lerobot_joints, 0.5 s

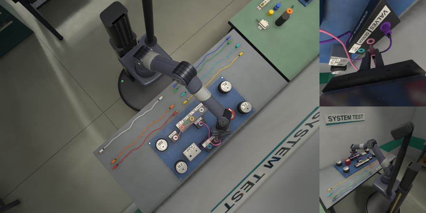R joints -7 54 57 -32 47 62, 739 -2 111, 46 -33 -83, 60 80 2, 15. Torso joints 500. Base. Camera 466 -250 1370, -10 10 -99, 68 73 0
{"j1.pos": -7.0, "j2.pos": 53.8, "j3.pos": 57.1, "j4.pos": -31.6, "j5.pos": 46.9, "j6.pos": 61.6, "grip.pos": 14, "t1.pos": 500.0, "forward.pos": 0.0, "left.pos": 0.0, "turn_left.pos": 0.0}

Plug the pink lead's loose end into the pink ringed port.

{"j1.pos": -7.0, "j2.pos": 54.3, "j3.pos": 57.1, "j4.pos": -31.6, "j5.pos": 46.6, "j6.pos": 61.8, "grip.pos": 0, "t1.pos": 499.9, "forward.pos": 0.0, "left.pos": 0.1, "turn_left.pos": 0.0}
